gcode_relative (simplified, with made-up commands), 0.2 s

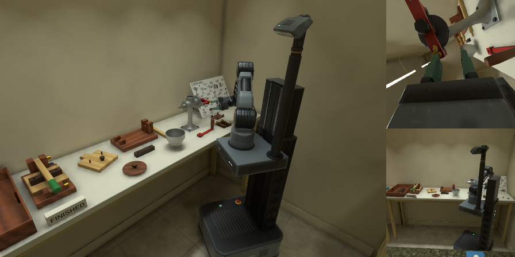R 93 -401 165, 99 -2 -14, -13 23 -96, 41. Base. Camera 674 1051 745, -25 -86 -44, -96 28 2

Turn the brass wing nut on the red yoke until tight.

G91 G1 X3.2 Y-5.3 Z10.4 A0.0 B0.0 C0.0 S42.0
